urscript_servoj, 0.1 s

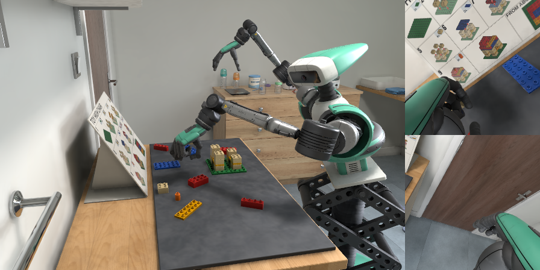R joints 143 54 -76 87 -92 103 -148, 541 -278 312, 0 -1 -100, 100 0 0, 96, tips 15 -12 123, 21 106 124, 4 106 125, -13 107 122, -28 104 102. L joints 137 66 -107 101 73 -77 56, 613 344 79, 0 1 -100, -93 -36 0, 12, tips 17 -28 106, 17 -66 108, 6 -43 74, -10 -40 64, -22 -40 58. Torso joints 120. Base. Camera 391 1316 513, 16 -93 -32, -99 -17 -1
servoj([2.4876, 0.9410, -1.3236, 1.5171, -1.6047, 1.7906, -2.5784]) # right
rq_move(0) # right
set_thumb([0.015, -0.012, 0.123]) # right
set_index([0.021, 0.106, 0.124]) # right
set_middle([0.004, 0.106, 0.125]) # right
set_ring([-0.013, 0.107, 0.122]) # right
set_little([-0.028, 0.104, 0.102]) # right
servoj([2.3831, 1.1475, -1.8651, 1.7543, 1.2655, -1.3404, 0.9827]) # left
rq_move(223) # left
set_thumb([0.017, -0.028, 0.106]) # left
set_index([0.017, -0.066, 0.108]) # left
set_middle([0.006, -0.043, 0.074]) # left
set_ring([-0.010, -0.040, 0.064]) # left
set_little([-0.022, -0.040, 0.058]) # left
set_torso([0.120])
set_base([0.000, 0.000, 0.0000])

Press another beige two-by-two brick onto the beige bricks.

servoj([2.3117, 1.1482, -1.8551, 1.5712, 1.2762, -1.2315, 0.8353]) # left
set_thumb([0.017, -0.028, 0.107]) # left
set_index([0.018, -0.066, 0.108]) # left
set_middle([0.006, -0.044, 0.074]) # left
set_ring([-0.010, -0.041, 0.065]) # left
set_base([0.000, 0.000, -0.0002])
